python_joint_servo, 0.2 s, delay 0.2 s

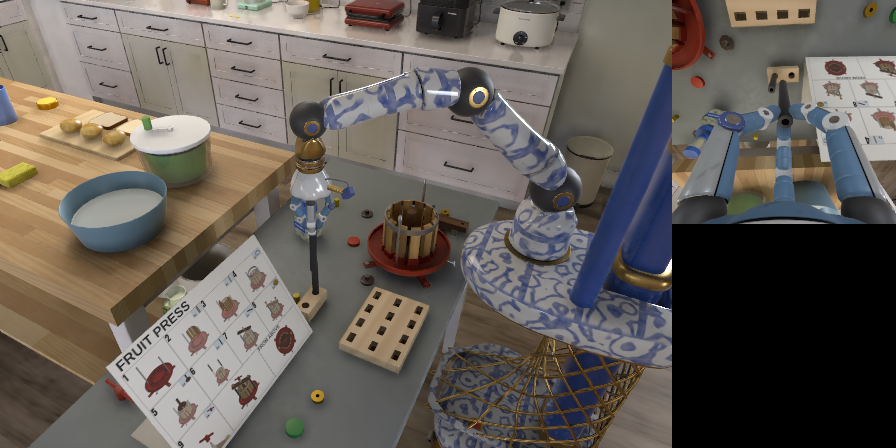R joints -28 39 14 63 -9 78 -17, 517 334 1056, 0 2 -100, 53 85 2, 10, tips 0 -13 146, 13 7 146, -10 6 146. Torso joints 534. Base. Camera 73 1051 1703, 38 -70 -61, -88 -47 -1
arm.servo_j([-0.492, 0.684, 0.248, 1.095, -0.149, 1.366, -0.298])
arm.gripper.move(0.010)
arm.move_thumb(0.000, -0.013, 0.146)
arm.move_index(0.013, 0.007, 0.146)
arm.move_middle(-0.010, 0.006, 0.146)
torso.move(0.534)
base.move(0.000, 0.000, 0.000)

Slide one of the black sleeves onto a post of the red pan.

arm.servo_j([-0.383, 0.362, 0.227, 1.450, -0.076, 1.337, -0.238])
arm.gripper.move(0.000)
arm.move_thumb(0.000, -0.001, 0.140)
arm.move_index(-0.003, -0.002, 0.137)
arm.move_middle(0.004, -0.002, 0.136)
